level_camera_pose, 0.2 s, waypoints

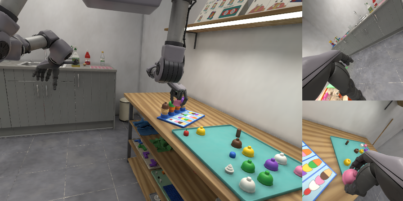R 173 277 995, 0 100 0, 87 0 -49, 42, tips 15 17 124, 23 74 126, 5 73 126, -12 41 60, -27 39 54. L -499 203 912, -23 97 5, 75 21 -63, 96, tips 15 12 123, 26 -105 124, 5 -106 125, -16 -106 122, -40 -102 103. Base. Camera 1211, 2 27 96, 100 -8 0
R543569499500600500587500451042t500500500i500500500m500500500r500500500l500500500 L375551478477597505575521437096t500500500i500500500m500500500r500500500l500500500 B500500500

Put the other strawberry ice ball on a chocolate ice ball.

R537565513500600500588500452027t500506499i500497499m500497499r500499500
